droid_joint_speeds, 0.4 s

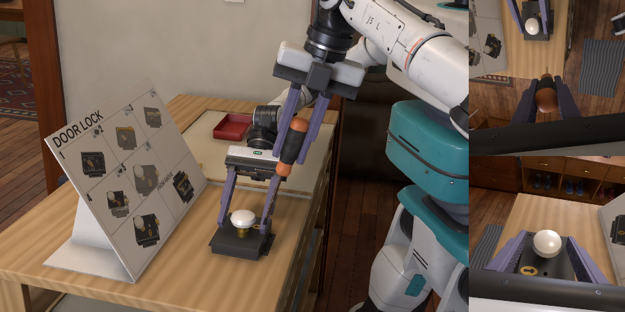R joints 35 42 -59 112 -121 39 -9, 469 -4 57, 37 73 -57, 89 -45 0, 74. L joints 100 41 -76 117 94 -98 150, 425 131 266, 23 -7 -97, -93 29 -24, 29. Torso joints 382. Base. Camera 673 896 610, -18 -90 -40, -98 19 2

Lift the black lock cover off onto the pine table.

[0.01, -0.02, 0.00, -0.01, -0.01, 0.02, 0.02, 0.74, 0.00, 0.00, 0.00, 0.00, 0.00, 0.00, 0.00, 0.99, 0.000, 0.000, 0.000, 0.000]
